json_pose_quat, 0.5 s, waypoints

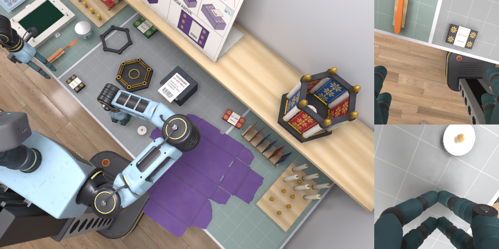R 342 -31 50, 0 0 -100, -98 -22 0, 0, tips 19 -5 131, 19 8 131, -19 6 131, -19 -6 131. L 326 323 189, 0 0 -100, 0 -100 0, 112, tips 19 66 131, 19 -66 131, -19 -66 131, -19 66 131. Base. Camera 162 -431 1154, 24 14 -96, 50 -87 0
{"right": {"position": [0.342, -0.031, 0.050], "rotation": [0.000, -0.780, 0.626, 0.000], "gripper": 0.000, "thumb": [0.019, -0.005, 0.131], "index": [0.019, 0.008, 0.131], "middle": [-0.019, 0.006, 0.131], "ring": [-0.019, -0.006, 0.131]}, "left": {"position": [0.326, 0.323, 0.189], "rotation": [0.001, 1.000, 0.000, -0.001], "gripper": 0.112, "thumb": [0.019, 0.066, 0.131], "index": [0.019, -0.066, 0.131], "middle": [-0.019, -0.066, 0.131], "ring": [-0.019, 0.066, 0.131]}, "base": [0.000, 0.000, 0.000]}

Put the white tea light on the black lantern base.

{"right": {"position": [0.337, -0.104, 0.073], "rotation": [-0.003, -0.823, 0.568, 0.002], "gripper": 0.045, "thumb": [0.019, -0.031, 0.131], "index": [0.019, 0.031, 0.131], "middle": [-0.019, 0.031, 0.131], "ring": [-0.019, -0.030, 0.131]}, "left": {"rotation": [0.000, 1.000, 0.000, 0.000]}}
